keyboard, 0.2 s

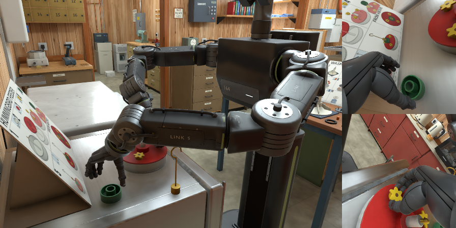R -41 384 754, 0 100 -2, 81 -1 -59, 27, tips 13 21 104, 18 59 105, 3 60 105, -10 55 103, -23 56 91. L -158 382 546, 0 100 0, 86 0 -52, 74, tips 12 4 104, 17 -83 106, 3 -83 106, -11 -83 102, -23 -83 88. Base. Camera 443, 0 35 94, 100 -1 0

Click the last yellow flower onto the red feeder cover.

R> f5 x16 thumb 1 5 -2 index 0 -3 -1 middle 0 -2 0 ring 0 -1 0 little 0 -1 0
